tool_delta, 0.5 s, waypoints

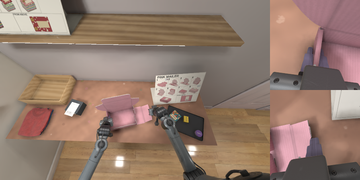R 143 827 263, -16 91 38, 97 8 21, 0. L -234 846 202, -15 77 62, 97 1 23, 13. Base. Camera 878, 0 87 49, 100 0 0

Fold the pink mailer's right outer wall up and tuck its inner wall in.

R506464488536516519501 L490501505501504501491 B500500500
